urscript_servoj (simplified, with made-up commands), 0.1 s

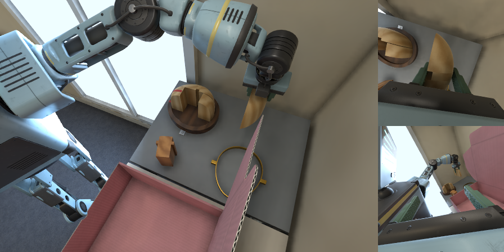R joints 74 33 -22 106 -50 75 -21, 395 -96 1323, -25 97 -7, 95 23 -21, 110. L joints -23 119 3 51 -63 78 93, 369 772 1090, -14 22 -97, 84 54 0, 52. Torso joints 486. Base. Camera 583 386 1596, -44 25 -86, 58 81 -6
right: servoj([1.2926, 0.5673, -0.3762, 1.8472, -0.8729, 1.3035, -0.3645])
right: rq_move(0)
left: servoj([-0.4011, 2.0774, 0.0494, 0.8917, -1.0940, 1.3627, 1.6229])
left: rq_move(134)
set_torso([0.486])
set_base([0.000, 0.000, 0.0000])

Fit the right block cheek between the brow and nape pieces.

right: servoj([1.2915, 0.5684, -0.3753, 1.8502, -0.8727, 1.3023, -0.3634])
left: servoj([-0.3483, 2.0666, 0.0234, 0.9388, -1.1189, 1.3554, 1.6217])
left: rq_move(157)
